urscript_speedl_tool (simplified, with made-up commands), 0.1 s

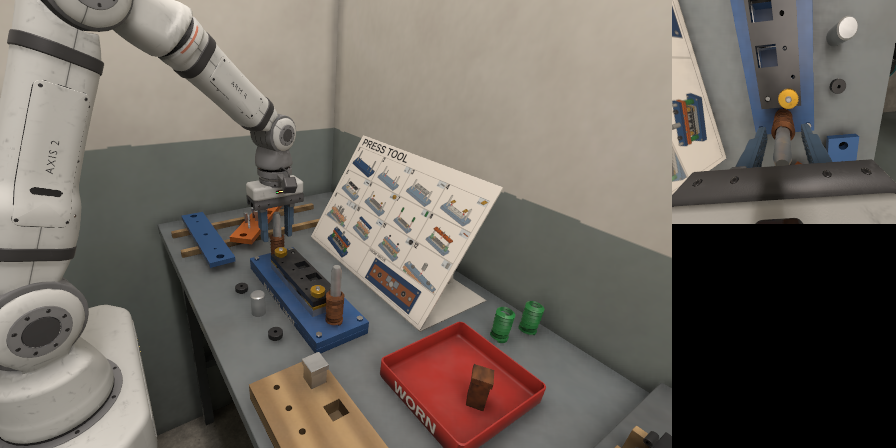R -115 395 748, 0 100 1, -85 0 -53, 46. Base. Camera 490, 2 44 90, 100 -4 0

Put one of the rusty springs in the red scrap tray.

speedl(in_tool([0.000, 0.001, 0.049, 0.00, 0.00, 0.00]), a=5)
rq_move(149)
set_base([0.000, 0.000, 0.00])
